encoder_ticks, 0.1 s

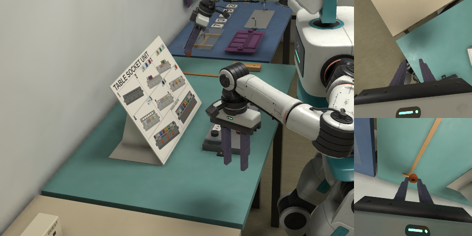R joints 101 82 -95 93 -94 70 12, 523 -507 114, 45 0 -90, -1 100 -1, 31. L joints 111 76 -97 124 -78 98 -77, 349 330 122, 0 0 -100, 82 -57 0, 43. Torso joints 328. Base. Camera 375 1555 965, 9 -87 -49, -100 -7 -7
3197,2981,971,3111,981,2847,2181,31,3312,2914,943,3456,1158,3169,1177,43,328,0,0,2048

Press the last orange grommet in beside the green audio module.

3186,3036,992,3204,1069,2857,1995,21,3312,2915,943,3456,1158,3168,1177,43,328,0,0,2048
